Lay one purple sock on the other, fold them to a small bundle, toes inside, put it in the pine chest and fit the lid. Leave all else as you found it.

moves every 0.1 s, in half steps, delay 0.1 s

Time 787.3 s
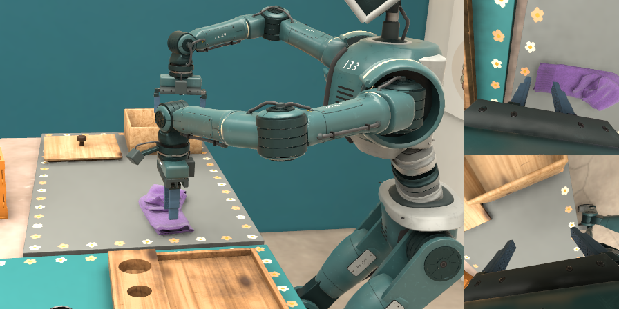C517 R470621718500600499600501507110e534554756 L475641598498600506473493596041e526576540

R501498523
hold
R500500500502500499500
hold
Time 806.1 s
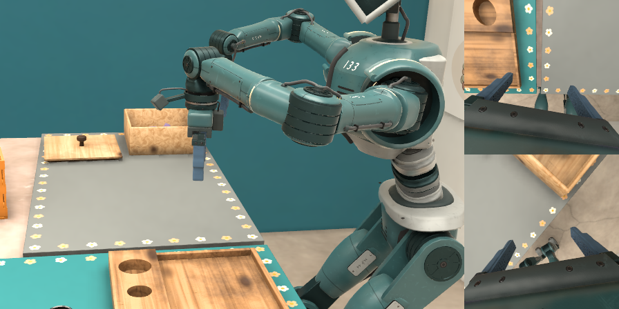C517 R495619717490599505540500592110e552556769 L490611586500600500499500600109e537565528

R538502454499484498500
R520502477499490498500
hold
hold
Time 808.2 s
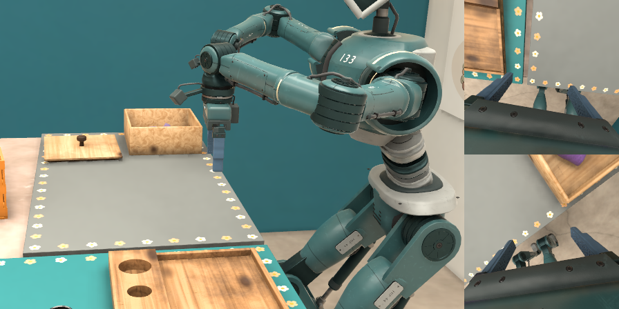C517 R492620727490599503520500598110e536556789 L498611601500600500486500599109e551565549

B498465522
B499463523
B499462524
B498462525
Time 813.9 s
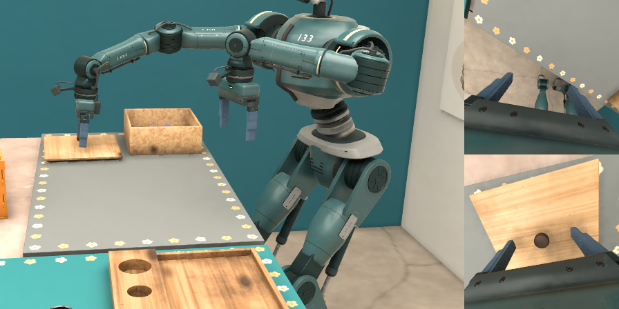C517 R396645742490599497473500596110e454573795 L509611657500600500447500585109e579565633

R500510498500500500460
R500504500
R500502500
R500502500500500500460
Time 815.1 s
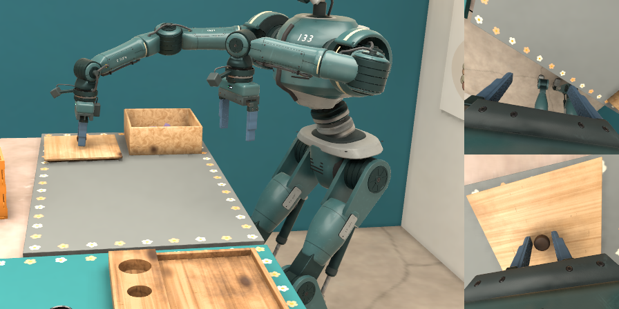C517 R396647742490599497473500596035e454574794 L509611657500600500447500585109e579565633

hold
hold
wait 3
R500476500
R500446500
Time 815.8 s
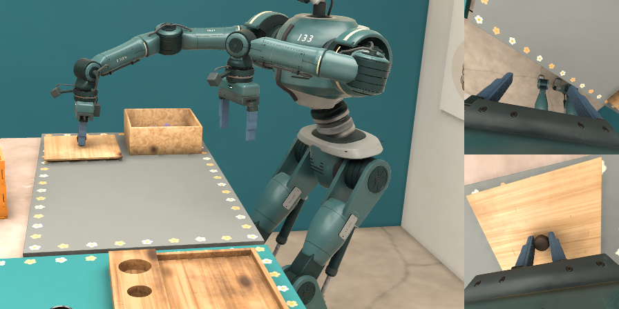C517 R396646742490599497473500596027e454573795 L509611657500600500447500585109e579565633

R500416500
R502398500
R507392504e504440515
R520400509
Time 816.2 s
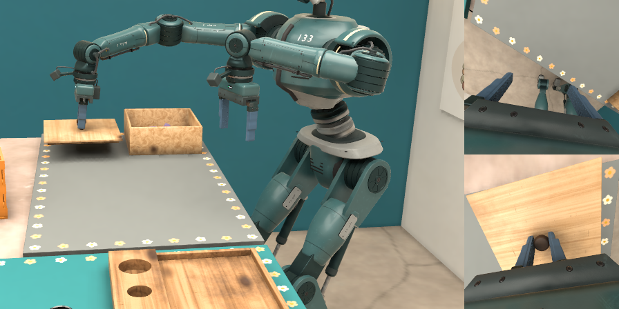C517 R396631742490599497474500596027e454566797 L509611657500600500447500585109e579565633

R548436522
R576474533500502500500
R591494541
R597496542500502498500
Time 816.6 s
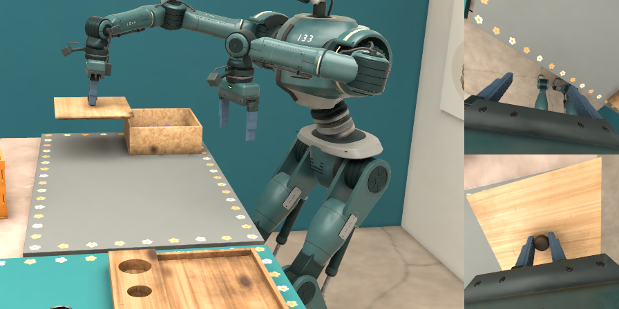C517 R406617746489599497474500597027e455555809 L509611657500600500447500585109e579565633

R599498542500504498500e518486578
R600500545e522490577
R600500545e523496567
R598502544500502498500
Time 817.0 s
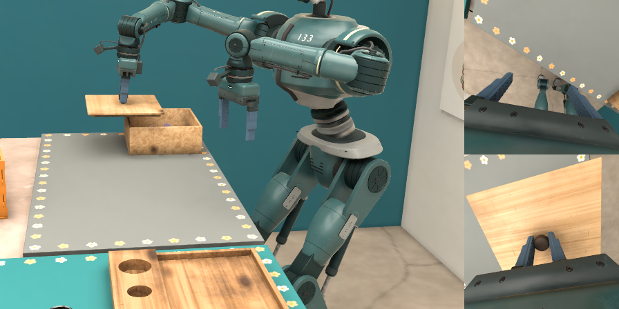C517 R427616756489599497476500597027e459553828 L509611657500600500447500585109e579565633

R597506542
R591512541500502500500
R565526528
R532540514
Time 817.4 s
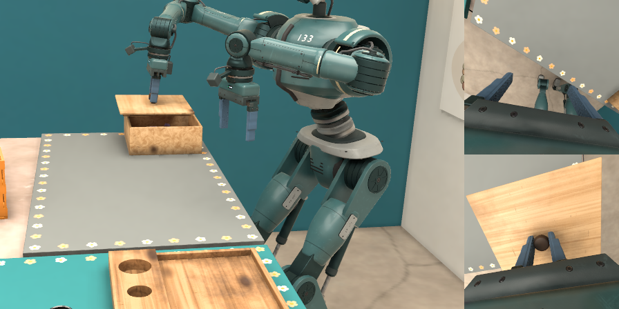C517 R450618766489599497478500597027e465555843 L509611657500600500447500585109e579565633

R509532504
hold
hold
hold
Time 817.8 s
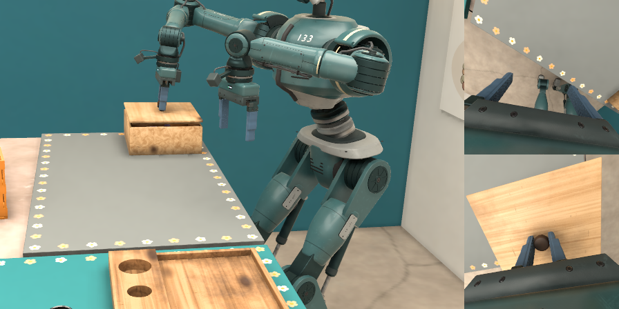C517 R452624767489599497478500598027e465557843 L509611657500600500447500585109e579565633

R500504498
R500508498
R500510500e499496496
R498510500
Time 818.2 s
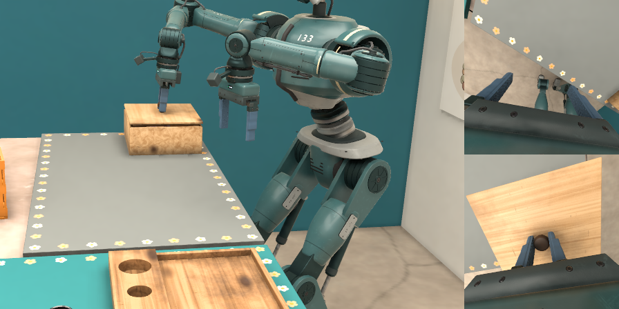C517 R452625767489599497478500598027e464557843 L509611657500600500447500585109e579565633

R500512500
R500514500
R502510499502500499500
hold
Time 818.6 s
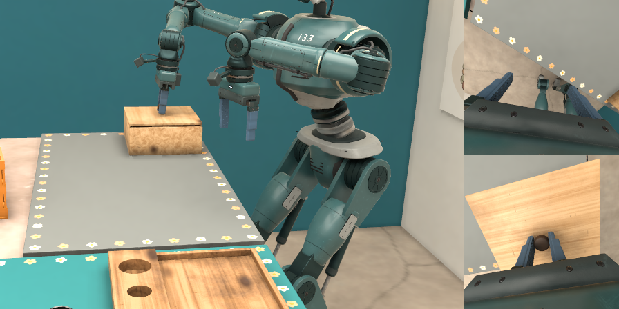C517 R452627767489599497478500598027e464557843 L509611657500600500447500585109e579565633

hold
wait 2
R500504498498500500540
R500500500498500500540
R502482500500500500540
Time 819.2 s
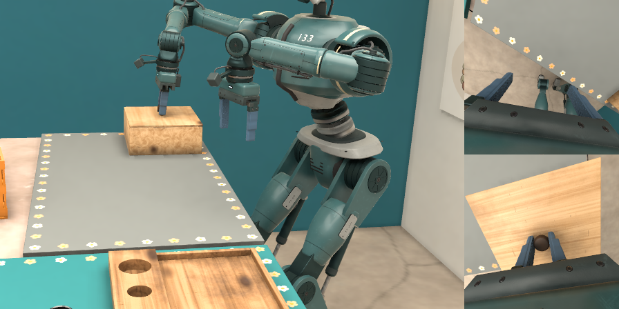C517 R452627767490599498478500598032e464557842 L509611657500600500447500585109e579565633

R504458501500500500540
R508434502500500500540
R510420502500500500540
R509416504500500500540e513470505
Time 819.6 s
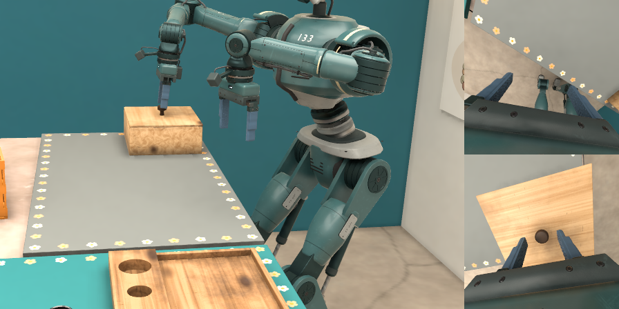C517 R453619767490599498478500598064e465555843 L509611657500600500447500585109e579565633

R507418504500500500537
R508432502
R506454501
R502476500
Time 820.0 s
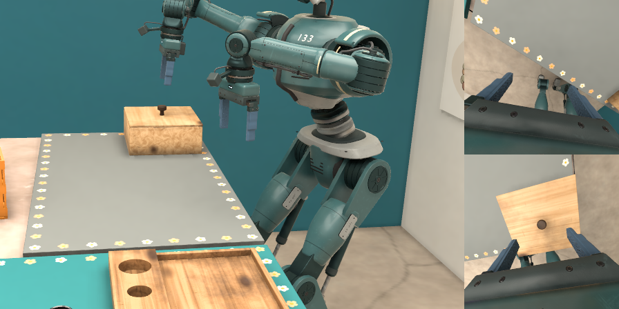C517 R455602768489599497478500598100e468550845 L509611657500600500447500585109e579565633

hold
hold
hold
hold
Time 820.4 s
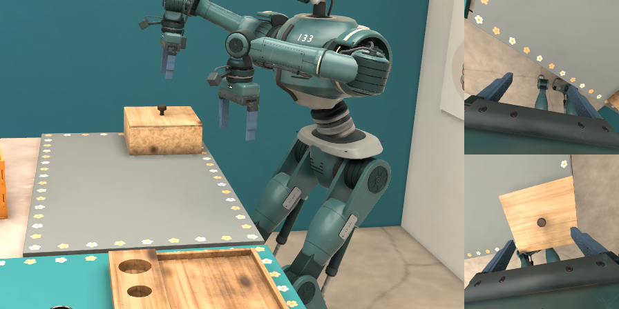C517 R455598768489599497478500598110e468549844 L509611657500600500447500585109e579565633

hold
hold
hold
hold
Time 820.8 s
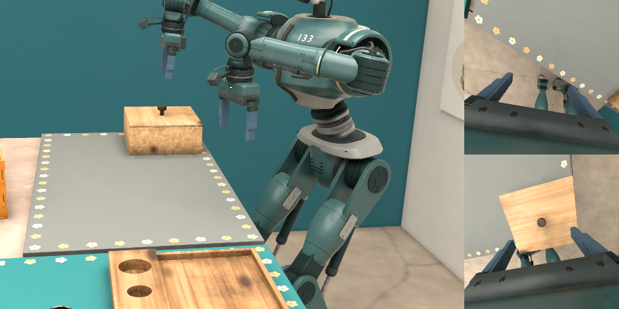C517 R455598768489599497478500598110e468549844 L509611657500600500447500585109e579565633

hold
hold
hold
hold
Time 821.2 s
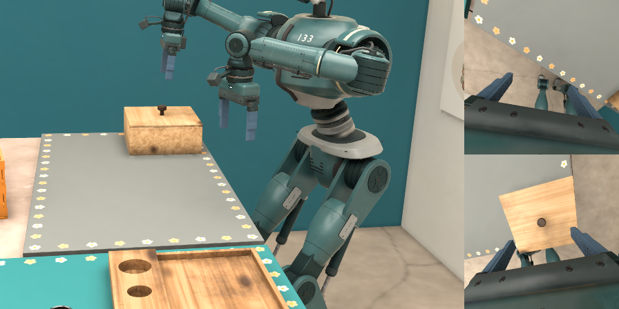C517 R455598768489599497478500598110e468549844 L509611657500600500447500585109e579565633

done
